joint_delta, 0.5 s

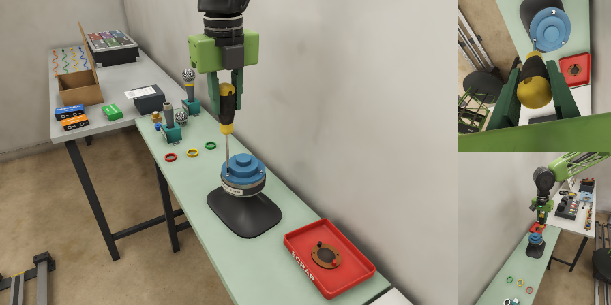R joints 5 38 76 0 66 127, 959 -81 284, 0 0 -100, 74 -67 0, 33. Torso joints 578. Base. Camera 504 -286 530, 75 33 -57, 39 -92 -2

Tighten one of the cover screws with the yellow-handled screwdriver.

R499500500500501046467 B500500500
